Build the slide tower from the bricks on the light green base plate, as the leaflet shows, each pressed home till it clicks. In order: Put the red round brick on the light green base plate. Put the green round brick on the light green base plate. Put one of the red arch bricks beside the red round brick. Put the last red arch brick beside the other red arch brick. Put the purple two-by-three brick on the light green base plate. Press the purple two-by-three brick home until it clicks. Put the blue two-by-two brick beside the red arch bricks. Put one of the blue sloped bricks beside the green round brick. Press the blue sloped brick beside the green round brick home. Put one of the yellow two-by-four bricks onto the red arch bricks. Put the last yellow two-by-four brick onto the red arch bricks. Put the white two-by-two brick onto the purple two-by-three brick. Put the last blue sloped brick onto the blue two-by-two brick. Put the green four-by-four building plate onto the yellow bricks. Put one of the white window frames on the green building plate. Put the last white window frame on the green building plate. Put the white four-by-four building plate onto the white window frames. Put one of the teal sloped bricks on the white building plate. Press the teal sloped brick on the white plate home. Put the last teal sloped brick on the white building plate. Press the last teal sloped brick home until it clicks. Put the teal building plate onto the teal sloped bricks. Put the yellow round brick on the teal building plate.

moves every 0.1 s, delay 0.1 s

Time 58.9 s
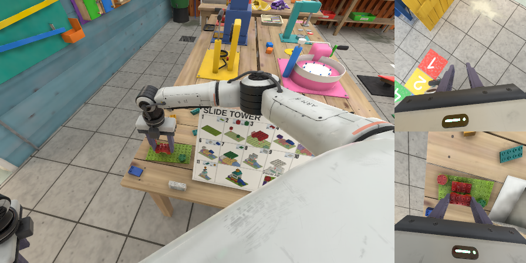C550 R464644341500600500599500489062e536560325 L384635252467592479448500585037e385580194 E471550

hold
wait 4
R500501499500499500500
R500504499
R500510499
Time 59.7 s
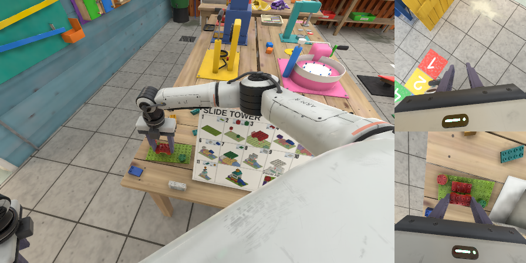C550 R464644341500600500599500490062e535560325 L384635252467592479448500585037e385580194 E471550

R499515500
R499512500
R500507501
R500505501
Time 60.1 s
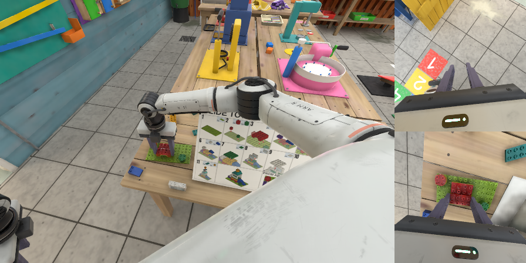C550 R464649341500600500600500490062e534562324 L384635252467592479448500585037e385580194 E471550

R501506500
R503512499
R505518498
R505517498500500500500
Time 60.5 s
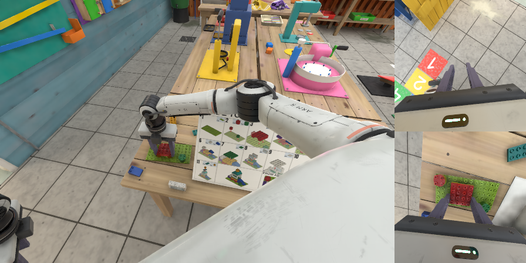C550 R464652342499600500600501490063e534564324 L384635252466592480448500585037e385580194 E471550

R505517498
hold
hold
R503508499
R502502499499500499510
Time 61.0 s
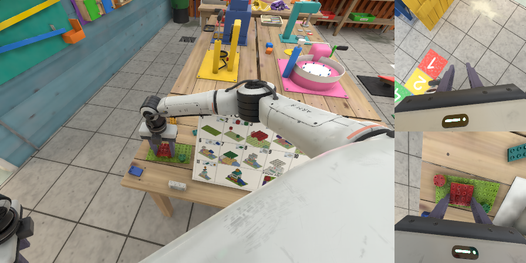C550 R464652342499600501600501490063e534564324 L384635252466592480448500585037e385580195 E471550

R501500499499500499507
hold
hold
hold
